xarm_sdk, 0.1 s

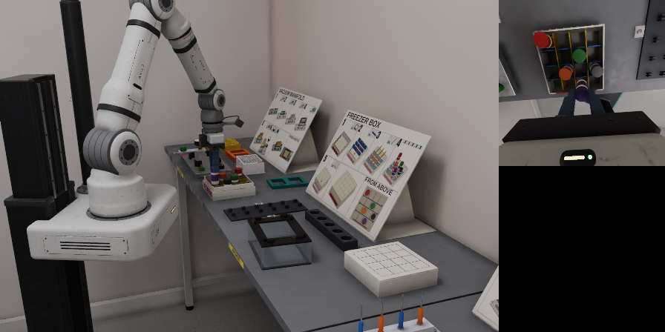R 245 368 943, -1 -1 -100, 42 -91 0, 24. Base. Camera 554 -1178 1410, -12 95 -28, 99 12 -3
arm.set_servo_cartesian([245.2, 368.2, 943.1, 179.9, 0.5, 24.6])
arm.set_gripper_position(189)
base.move(0.0, 0.0, 0.0)

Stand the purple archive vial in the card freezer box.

arm.set_servo_cartesian([245.3, 367.8, 937.3, 179.9, 0.4, 24.6])
arm.set_gripper_position(151)
